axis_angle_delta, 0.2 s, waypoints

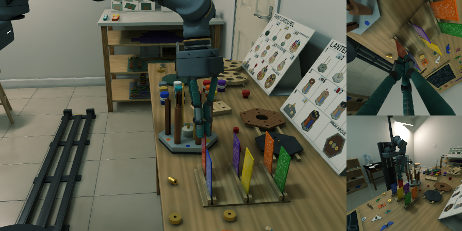R 711 -297 957, 5 -27 -96, 100 0 5, 7. Base. Camera 564 -1033 1360, 9 90 -43, 100 -10 0

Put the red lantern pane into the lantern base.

position: 0.5 1.5 3.7; rotation: 0.20 -0.29 0.94 2.2; gripper: 0.0
base: 0.0 0.0 0.0
